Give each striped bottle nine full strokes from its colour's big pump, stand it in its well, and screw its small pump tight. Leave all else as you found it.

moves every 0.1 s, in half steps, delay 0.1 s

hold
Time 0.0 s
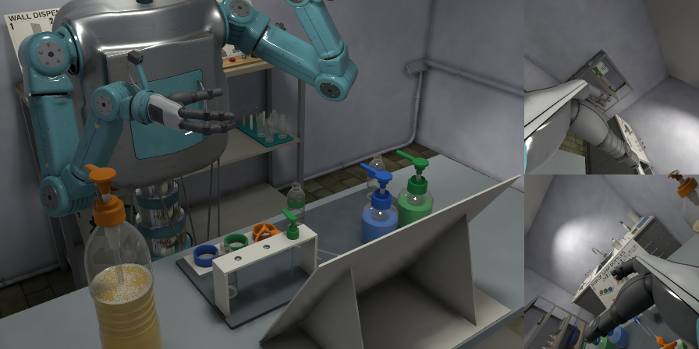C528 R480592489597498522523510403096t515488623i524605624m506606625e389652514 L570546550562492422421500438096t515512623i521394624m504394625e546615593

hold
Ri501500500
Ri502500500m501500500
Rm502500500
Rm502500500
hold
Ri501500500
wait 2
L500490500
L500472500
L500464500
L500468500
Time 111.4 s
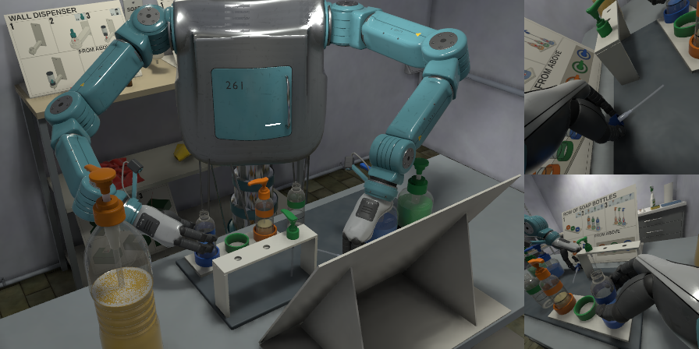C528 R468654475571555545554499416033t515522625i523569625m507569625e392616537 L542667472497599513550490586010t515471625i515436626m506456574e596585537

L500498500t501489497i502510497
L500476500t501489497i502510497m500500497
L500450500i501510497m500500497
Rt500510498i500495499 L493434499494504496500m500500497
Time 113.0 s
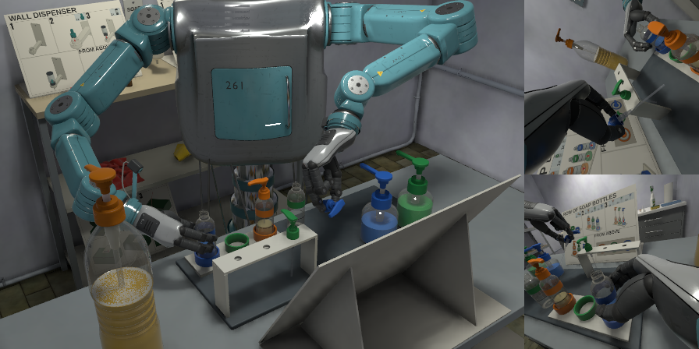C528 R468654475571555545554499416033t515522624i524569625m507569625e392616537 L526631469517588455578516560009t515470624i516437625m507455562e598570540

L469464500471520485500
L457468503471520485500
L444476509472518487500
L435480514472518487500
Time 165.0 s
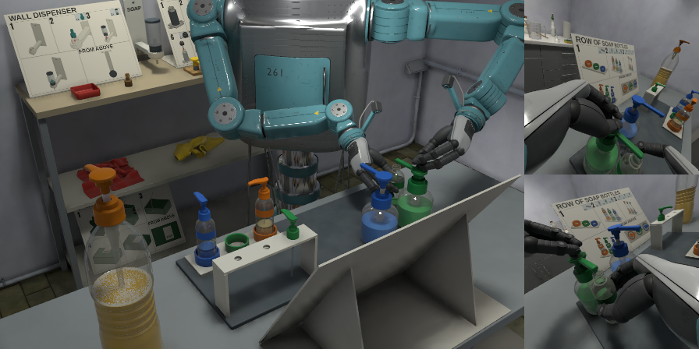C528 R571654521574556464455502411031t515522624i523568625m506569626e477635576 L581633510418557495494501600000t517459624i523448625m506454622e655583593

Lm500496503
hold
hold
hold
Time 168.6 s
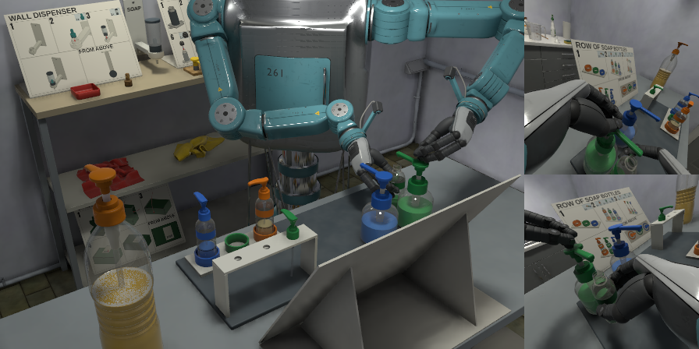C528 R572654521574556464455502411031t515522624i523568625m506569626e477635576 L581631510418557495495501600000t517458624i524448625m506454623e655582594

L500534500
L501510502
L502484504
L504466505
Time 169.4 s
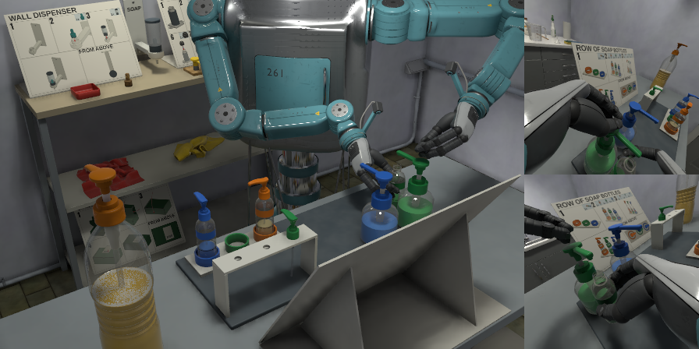C528 R572655521574556464455502411031t515522624i523568625m506569626e477635576 L581627510418558496495500600000t517458624i524448625m506452624e655580596

L496548497
L497546499
L498534501
L498524501
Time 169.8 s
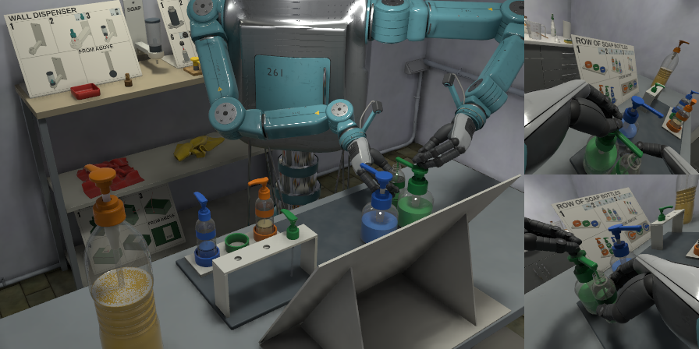C528 R572654521574556464455502411031t515522624i523568625m506569626e477635576 L581633510418557495494501600000t517458624i524448625m506455622e655582593

L499522503
hold
hold
hold
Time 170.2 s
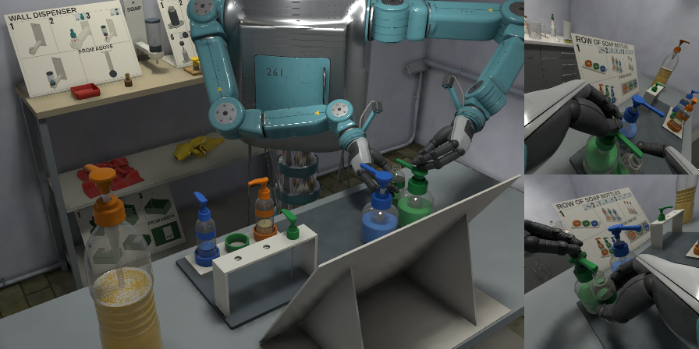C528 R572654521574556464455502411031t515522624i523568625m506569626e477635576 L581633509418557495494501600000t517458624i524448625m506455621e655582593

Lt500497499
hold
hold
hold
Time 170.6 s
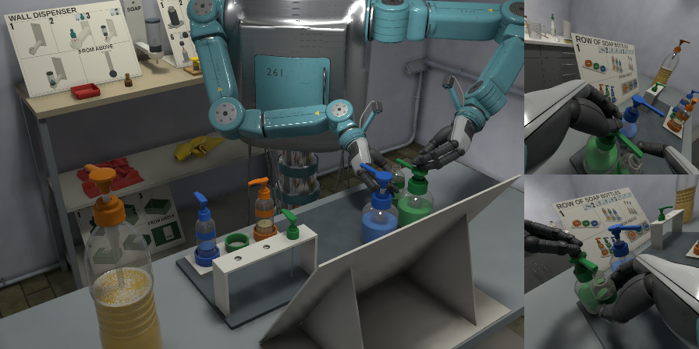C528 R572654521574556464455502411031t515522624i523568625m506569626e477635576 L581634509418557495494501600000t517458624i524448625m506455621e655582593

hold
hold
hold
hold
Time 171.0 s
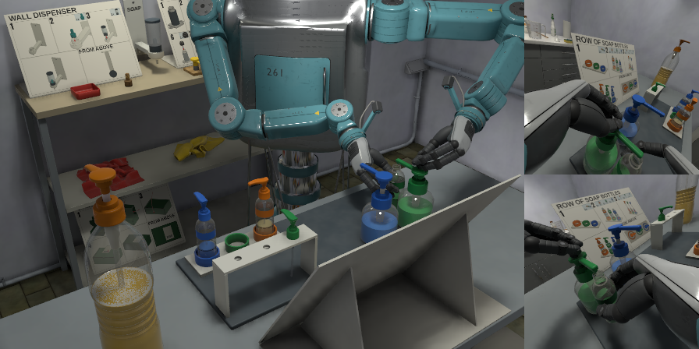C528 R572654521574556464455502411031t515522624i523568625m506569626e477635576 L581634509418557495494501600000t517458624i524448625m506455621e655582593

hold
hold
hold
hold
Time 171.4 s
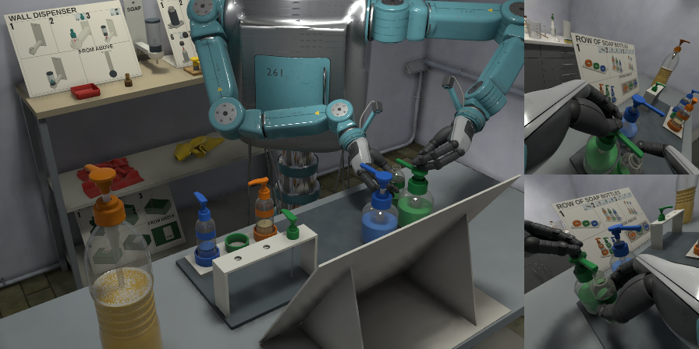C528 R572654521574556464455502411031t515522624i523568625m506569626e477635576 L581634510418557495494501600000t517458624i524448625m506455621e655582593

hold
Lm500496503
hold
hold
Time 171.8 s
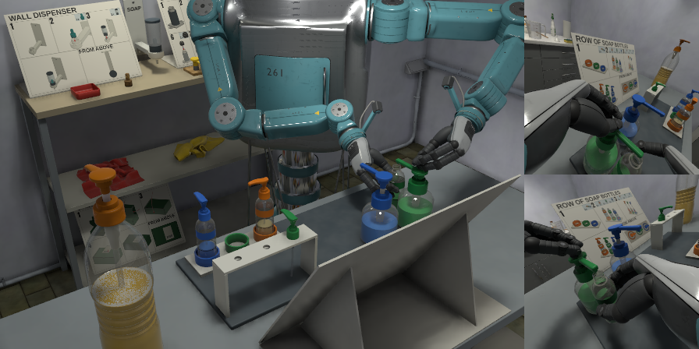C528 R572654521574556464455502411031t515522624i523568625m506569626e477635576 L581634510418557495494501600000t517458624i524448625m506455621e655582593

L502492504
L502462504t500498499
L488440499499508494500t500504500i500496501m501491504e502486508
R499498503 L470436493496514487500t500515501i501487502m501485503e499496489
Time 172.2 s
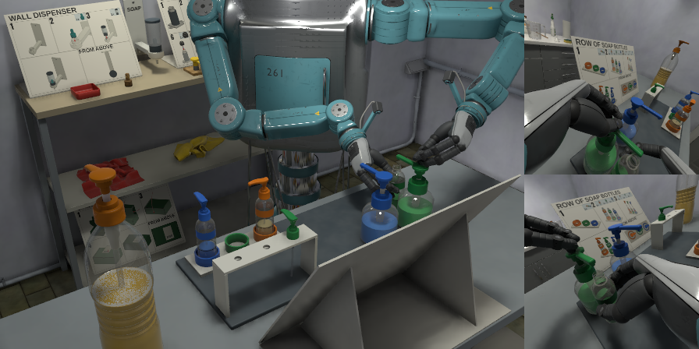C528 R572655521574556464455502411031t515522624i523568625m506569626e477635576 L581628510419558496495500600000t517458624i524448625m506453623e655580595

R485492520 L450456480491518478500t500521501i501481501m501474503
R464484535500502500500e468512502 L439484474490520474500t500520500i500486500m500481500
R437474522503510501500e455508500 L432498471487522473500t499512500i500488499m500486500
R419464497503516501500e449504496 L431500472487524473500
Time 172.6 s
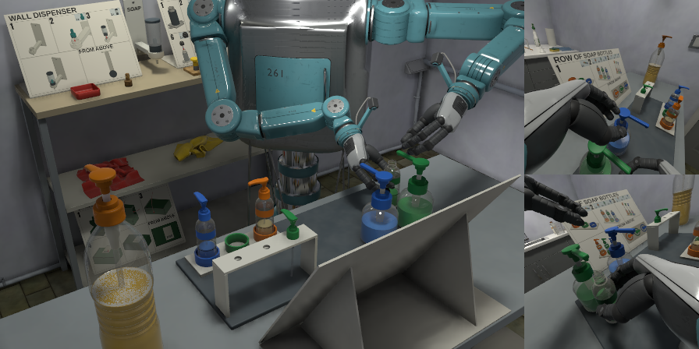C528 R566652526574556463453502412031t515522624i523568625m506569626e471637576 L570621506429571503510506599033t517478624i524431626m507429626e653582582

R409460482502520499500e443488483 L431500472489524472500
R405458475501522502500e442476473 L431502472489524472500
R404458471501522502500e445476478 L428502466489524472500
R404458471503524501500e448484490 L427502460489524472500t499499500
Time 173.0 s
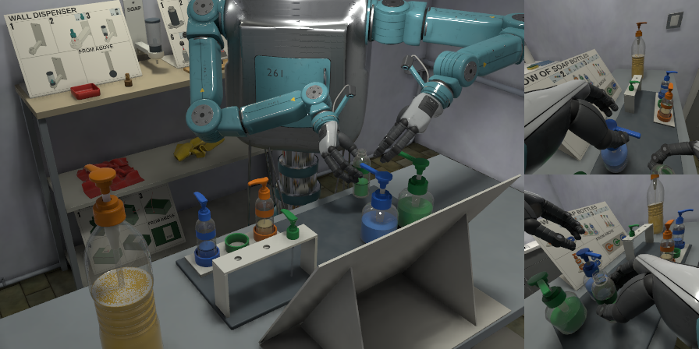C528 R547643522567557453441503419031t515522624i523568625m506569626e458634572 L555622500446584508530510595041t516482625i524425626m507425626e644585562

R404458471503524501500e451486495 L423500446489524472500
R404458471501522502500e453486494 L419502435489524472500
R405458470500522500500e453484494 L417504429490524474500
R405458470502522499500e455482495 L417504425488522475500
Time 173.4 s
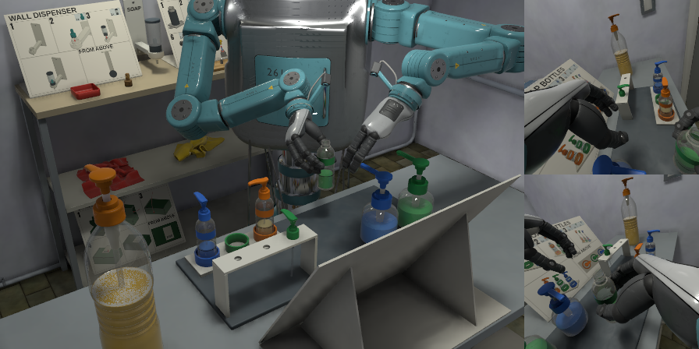C528 R526634515558558443428504430031t515522624i523568625m506569626e448631571 L539623488467594509549509587041t515481625i524425626m507425626e626584542

R406456472503522501500e456480497 L418502427487522473500
R406458472501524502500 L420502428487522473500
R406458472501524502500 L425504432489520477500
R405462470501522502500 L433506439489518478500
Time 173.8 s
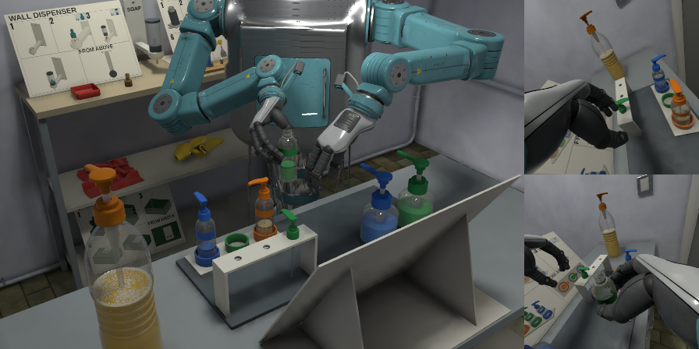C528 R505625509548559435417504444031t515522624i523568625m506569626e439627571 L522623472487599505565505576041t515481625i524425626m507425626e600582529

R409476464501522502500 L446508448491516482500
R417498458501522502500 L457512458491512486500
R443536452500518500500 L477522476494506492500
R470570448500512500500 L491530491
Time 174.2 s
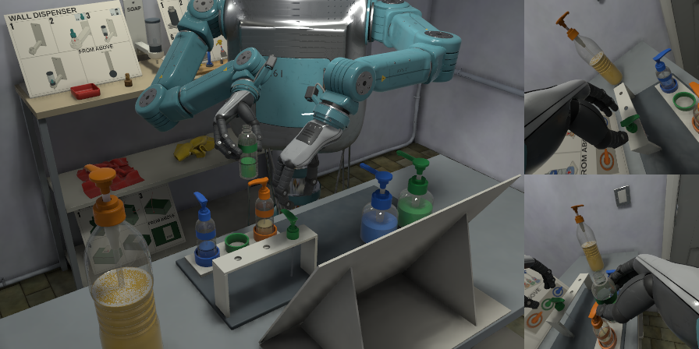C528 R486622500536560429410504457031t515522624i523568625m506569626e433626573 L511626462499600501573500569041t515481625i524425626m507425626e582582526

R488580452500508500500e506518513 L501522497
R495576458500506500500e511514508
R498566463500504500500e513514505
R501558470500504500500e515512504
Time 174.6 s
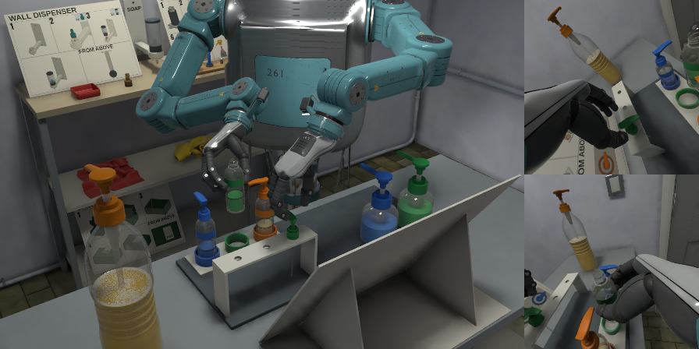C528 R482638490532560427407504463031t515522624i523568625m506569626e435629575 L511629461500600500573500568041t515481625i524425626m507425626e582583526

R503546479
R506534486
R505518493
hold
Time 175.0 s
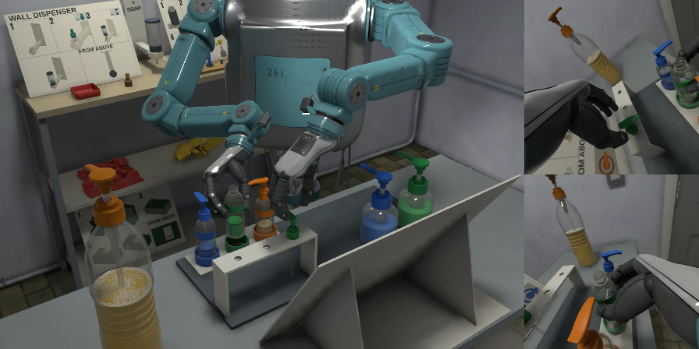C528 R483647486531560426407504464031t515522624i523568625m506569626e437631576 L511629461500600500573500569041t515481625i524425626m507425626e582583526

R500502500
hold
R500500500
hold
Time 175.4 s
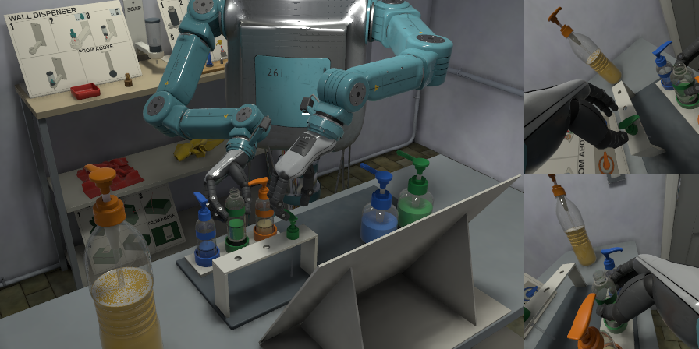C528 R483647486531560426407504464031t515522624i523568625m506569626e437631576 L511629461500600500573500569041t515481625i524425626m507425626e582583526

hold
R499498503
hold
hold
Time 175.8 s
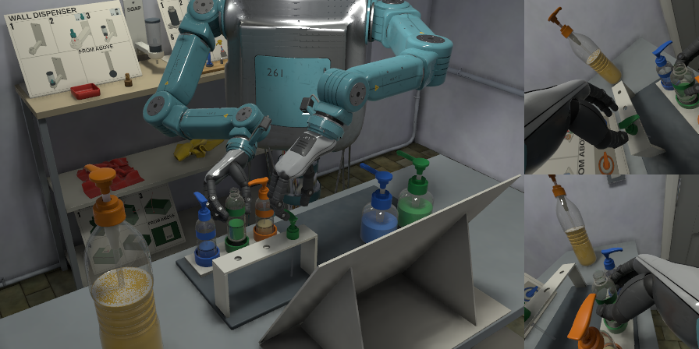C528 R483647486531560426407504464031t515522624i523568625m506569626e437631576 L511629461500600500573500569041t515481625i524425626m507425626e582583526

hold
R500504500503500501500 L500512500
R502508499 L498524501
R502512499503500501500 L498538501
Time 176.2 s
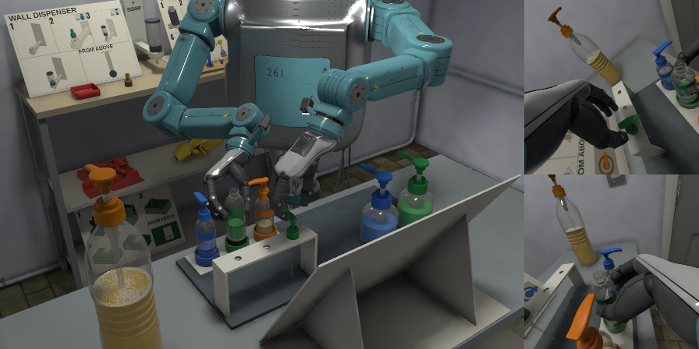C528 R483647486531561427407504464031t515522624i523568625m506569626e437631576 L511631461500600500573500569041t515481625i524425626m507425626e582584526

R500516500 L500544500
R500520500 L500540500
R500520500 L500532500t500497500i500504500m500504500
R500518500 L500522500t500494500i500506500m500506500
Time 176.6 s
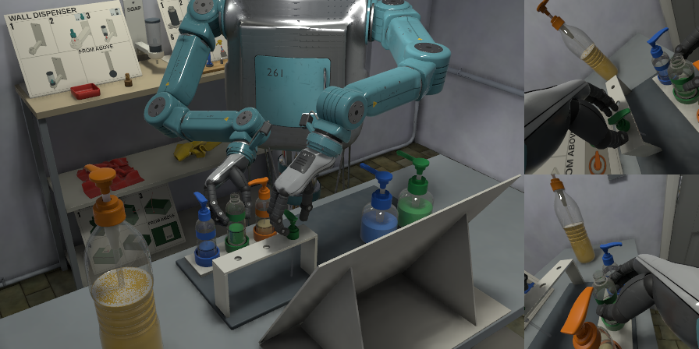C528 R483651486531562428407504464031t515522624i523568625m506569626e438632577 L511639461500600500573500569040t515481625i524425626m507425626e582589527

R500514500 L500516500i500506500
R500510500 Lt500495500i499506500m500506500
R500506500 L500504500t500496500i499506500m500506500
Lt500495500i500506500m500506500
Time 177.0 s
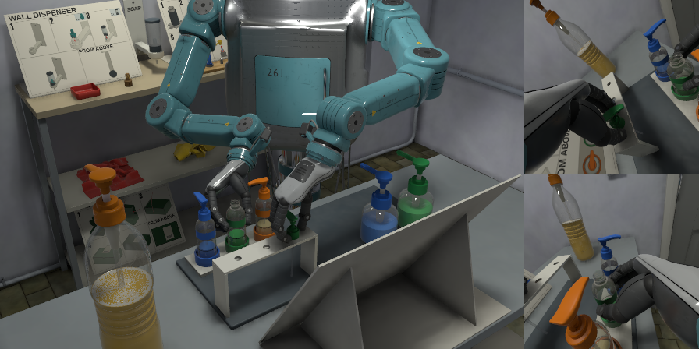C528 R483654486531562427407504464031t515522624i523568625m506569626e438633577 L511642461500600500573500569027t515475625i524433626m507432626e581590527

Lt500495500i500506500m500506500
Rt501526493m500486495 Lt500495500i500506500m500506500
Lt499500500i500506500m500506500
Lt500494498i500503499m500503498
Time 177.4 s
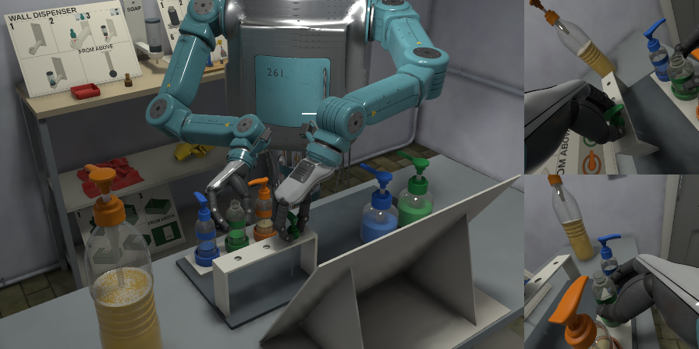C528 R483654486531562427407504464031t515522624i523568625m506569626e438633577 L511642461500600500573500569018t516471625i524439626m507438626e581590527

Lt501483495i499506497m499506496
L500496500t503473490i498509495m499510494
L500472500t503473490i498512496m499512495
L500444500i497513495e503466496
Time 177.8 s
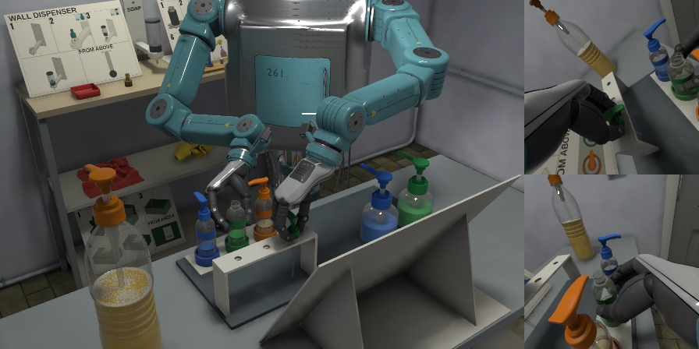C528 R483654486531562428407504464031t515522624i523568625m506569626e438633577 L511641462500600500573500569014t515469624i524439625m506439625e582589527

L500418500e503452496
L500402500m499513494e499448498
L495396504500498500500e496446500
L487396511500494500500
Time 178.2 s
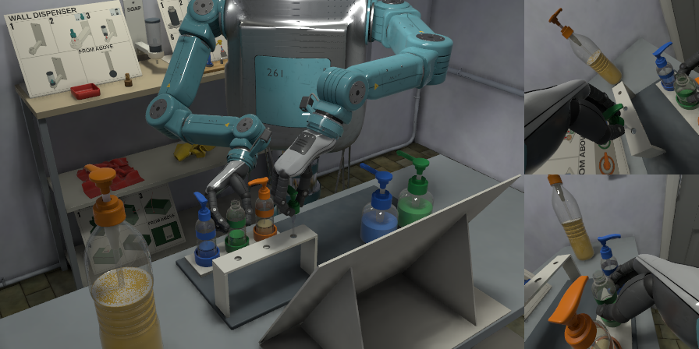C528 R483654486531562428407504464031t515522624i523568625m506569626e438633577 L511623461500600500573500569014t515469624i523440625m506439625e582578526

L465414528502480499500
L445434547502468499500
L436452556499464498500
L436466556497462499500
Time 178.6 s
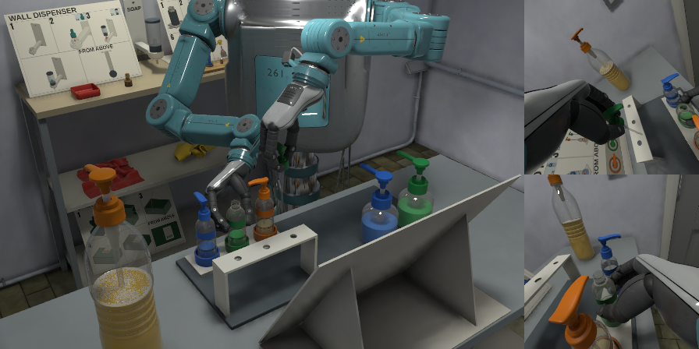C528 R483654486531562428407504464031t515522624i523568625m506569626e438633577 L502606469500600500560500580014t515469624i523440625m505440625e576568528

L437492553500462500500
L440512549501464502500e450482511
Re495496498 L446522544500468500500
L456522537500474500500
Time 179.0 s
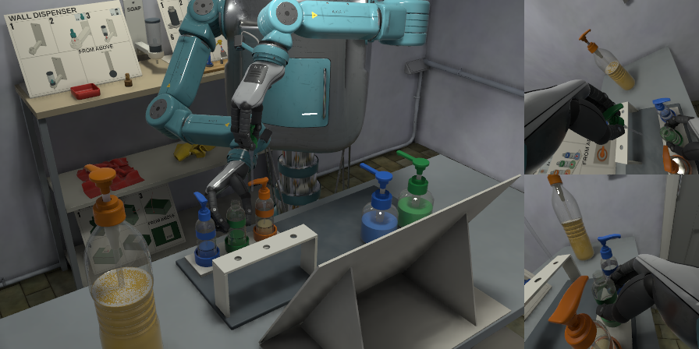C528 R483654486531562427407504464031t515522624i523568625m506569626e438633577 L489605480500600499536500593014t515469624i523440625m505440625e565564530

L468522527500482500500
L485524514500490500500
L494518505
hold
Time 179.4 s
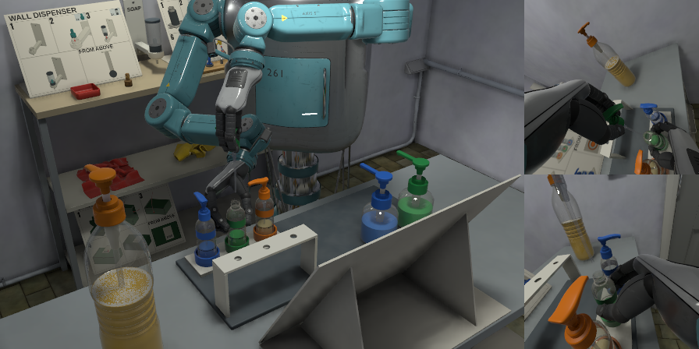C528 R483654486531562428407504464031t515522624i523568625m506569626e438633577 L484609485500600499525501597014t515469624i523440625m505440625e560565531

hold
hold
L503508501499500503500
L503516501499498503500
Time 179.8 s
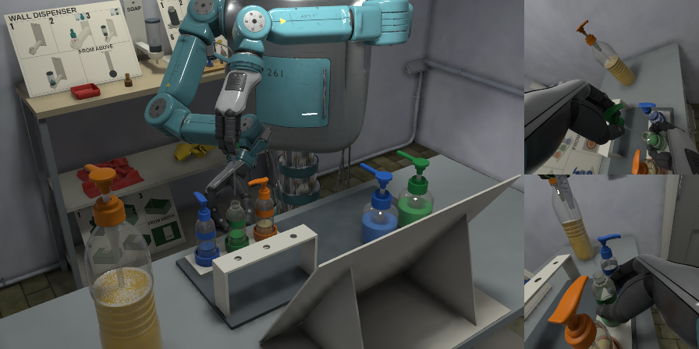C528 R483654486531562428407504464031t515522624i523568625m506569626e438633577 L484610485500600499525501597014t515469624i523440625m505440625e561565530

L502520499498494501500
L499522498500490500500t501475490
L500526500500486500500
L500534500500480500500
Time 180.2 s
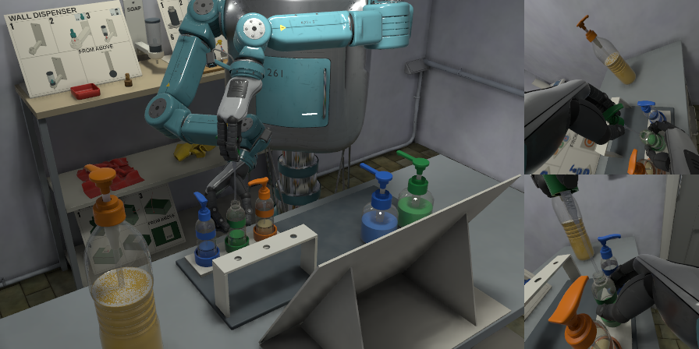C528 R483654486531562428407504464031t515522624i523568625m506569626e438633577 L484615485499600499520501598014t515469624i523440625m505439625e560567530

L498548501500472500500
L498558501500466500500
L498564501500464500500e461552506
L497562499500464500500e462562509
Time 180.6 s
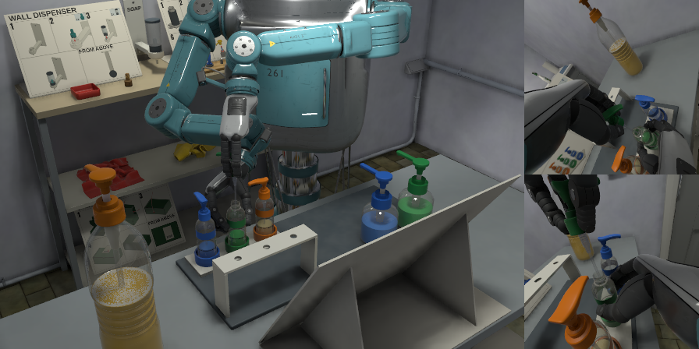C528 R483654486531562428407504464031t515522624i523568625m506569626e438633577 L484625485499600499498501600014t514469624i523440625m505439625e553575531

L498552501500470500500e468548511
L500536500499480498500
L500520500499488498500
L500512500500492500500
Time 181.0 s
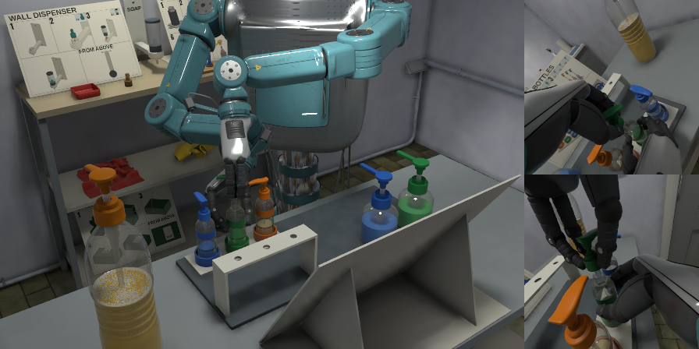C528 R483654486531562428407504464031t515522624i523568625m506569626e438632577 L483635485500600499479501598014t514469624i523440625m505439625e548582533

L500506500
L500502500
hold
hold
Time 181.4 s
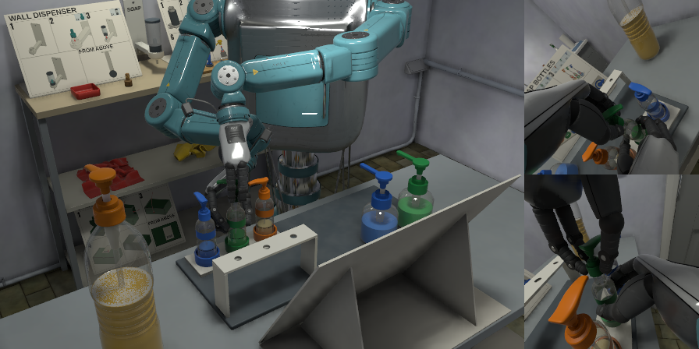C528 R483654486531562428407504464031t515522624i523568625m506569626e438632577 L483636485500600499476501597014t514469624i523440625m505439625e547583534

L499504498t503476491
L500510496502500499500
L498512496
L495508498
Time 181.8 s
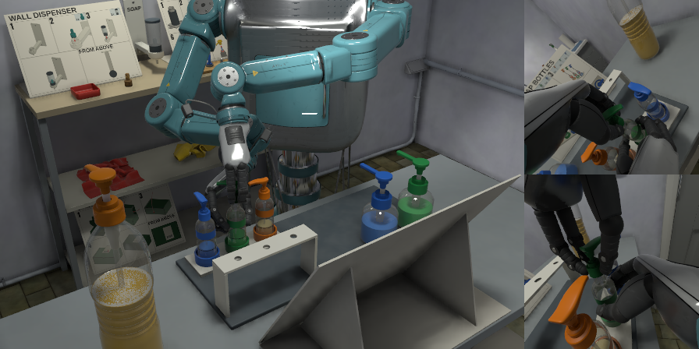C528 R483654486531562428407504464031t515522624i523568625m506569626e438632577 L483637485500600500476501597014t514469624i523440625m505439625e547584534

L495506503
L500508504
L504506505
L505506502
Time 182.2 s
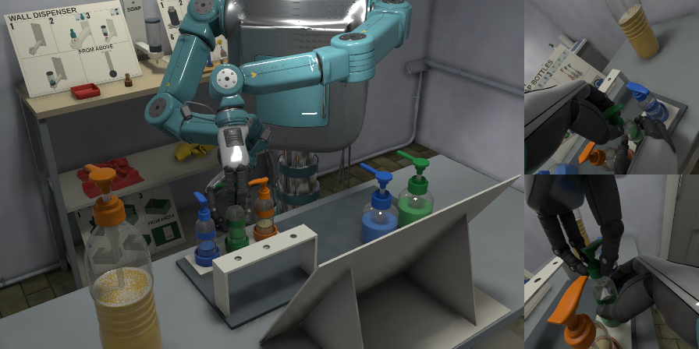C528 R483654486531562428407504464031t515522624i523568625m506569626e438632577 L483638485500600499476501597014t514469624i523440625m505439625e547584534

L504506498
L500506496
L498506496
L498506501
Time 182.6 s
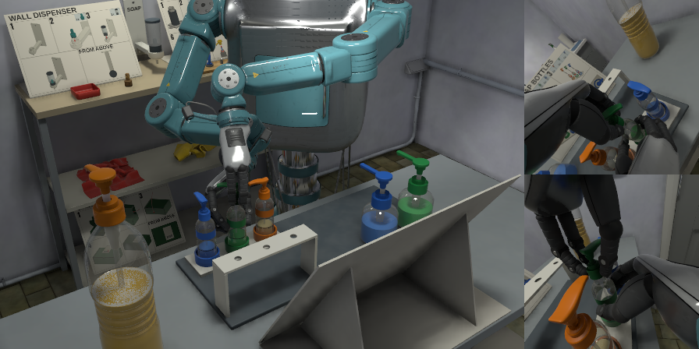C528 R483654486531562427407504464031t515522624i523568625m506569626e438632577 L483638485500600500476501597014t514469624i523440625m505439625e547584534

hold
hold
L500508500
L500510500
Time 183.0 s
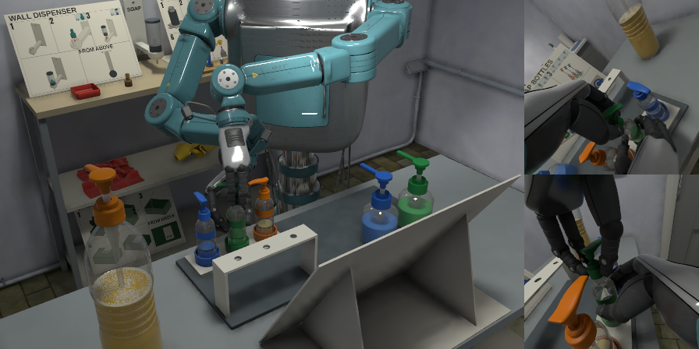C528 R483654486531562428407504464031t515522624i523568625m506569626e438632577 L483638485500600499476501597014t514469624i523440625m505439625e547584534

R500502500
hold
L498510501
hold
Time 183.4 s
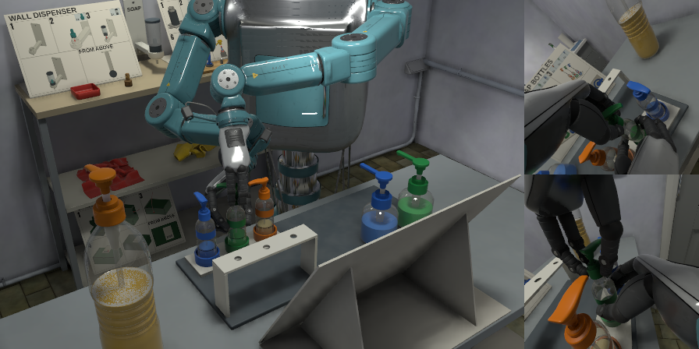C528 R483654486531562427407504464031t515522624i523568625m506569626e438633577 L483638485500600499476501597014t514469624i523440625m505439625e546584534

hold
hold
L500508500
hold
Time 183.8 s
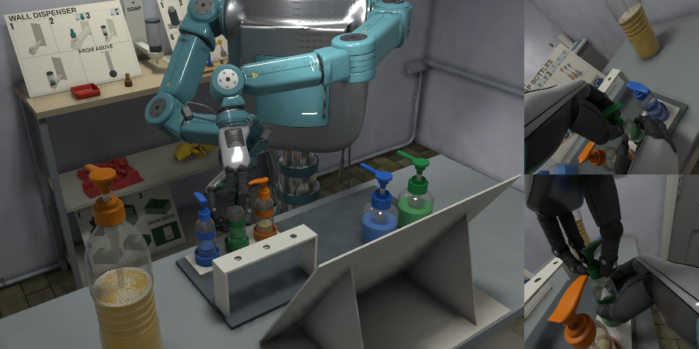C528 R483654486531562427407504464031t515522624i523568625m506569626e438633577 L483638485500600499476501597014t514469624i523440625m505439625e546584534

L498506501
L495506503
hold
L498506505
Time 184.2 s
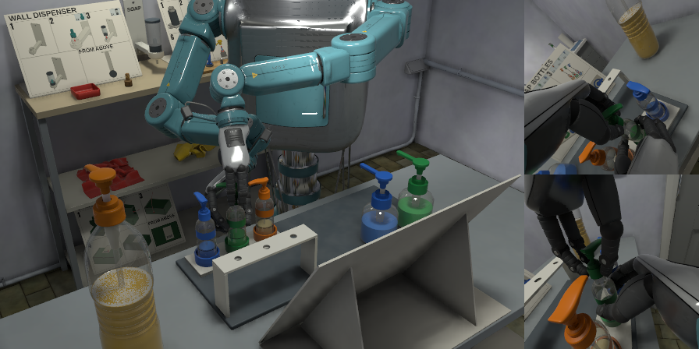C528 R483654486531562427407504464031t515522624i523568625m506569626e438633577 L483638485500600499476501597014t514469624i523440625m505439625e546584534

L503506505
L505506502
hold
L501506497
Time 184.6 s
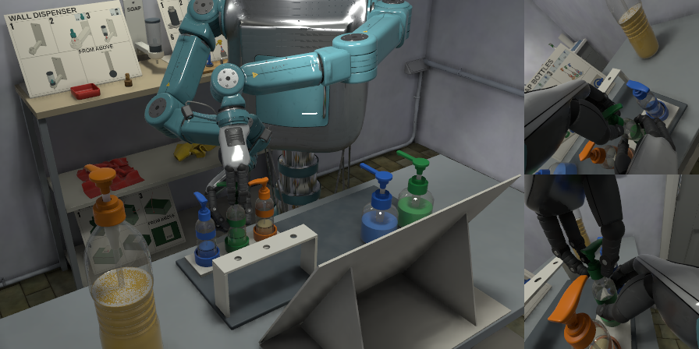C528 R483654486531562428407504464031t515522624i523568625m506569626e438633577 L484638486500600499476501597014t514469624i523440625m505439625e547584534

L498506496
L497506499
L499506503
L499508503
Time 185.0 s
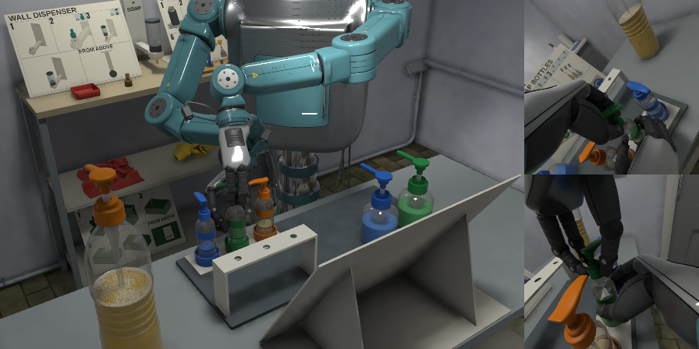C528 R483654486531562428407504464031t515522624i523568625m506569626e438633577 L483638485500600499476501597014t514469624i523440625m505439625e547584534

hold
L498510501t504476491i498514495
hold
hold
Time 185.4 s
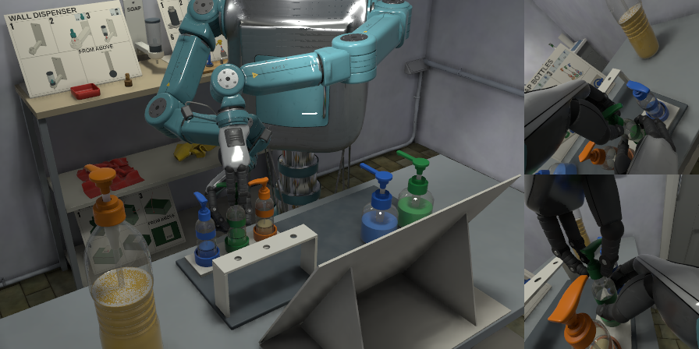C528 R483654486531562428407504464031t515522624i523568625m506569626e438633577 L483638485500600499476501597014t514468624i523440625m505439625e547584534

L500504500
L498506501
hold
hold
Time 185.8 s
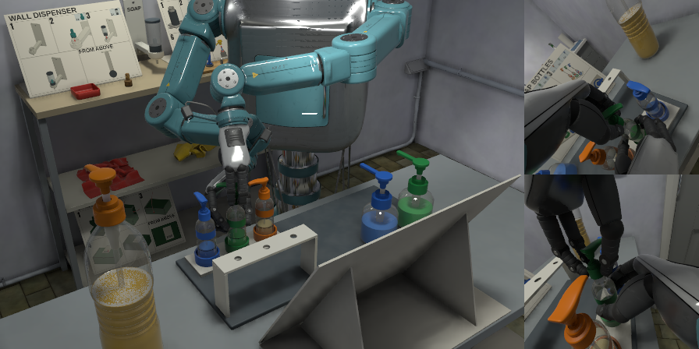C528 R483654486531562428407504464031t515522624i523568625m506569626e438633577 L483638485500600499476501597014t515468624i524440625m505439625e547584534

Rt502527492
hold
hold
L499504503
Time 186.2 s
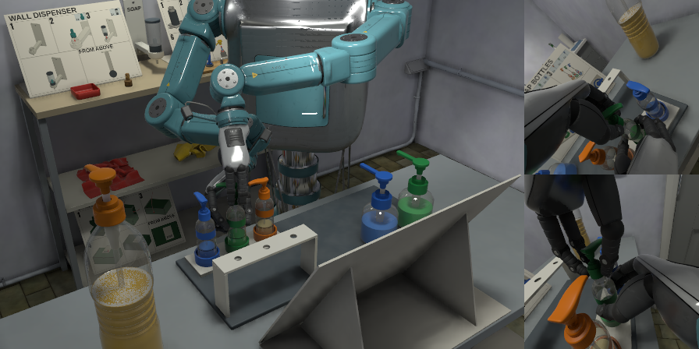C528 R483654486531562428407504464031t515522624i523568625m506569626e438633577 L483638485500600499476501597014t515468624i524440625m505439625e547584534

hold
L500500500
L501496497
L501498497
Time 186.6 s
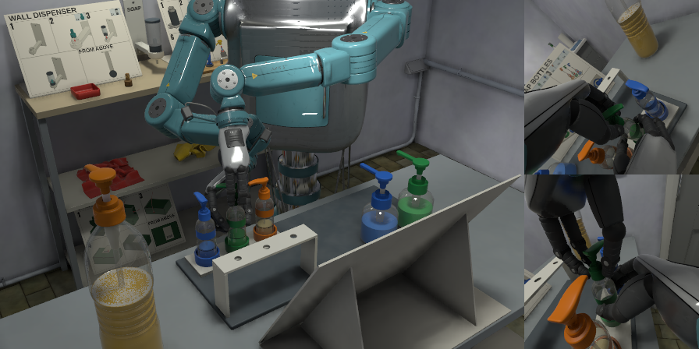C528 R483654486531562428407504464031t515522624i523568625m506569626e438633577 L483638486500600500476500597014t515469624i524440625m505439625e547584534

L499502498
L500506500
L500508500498500501500
L500506500
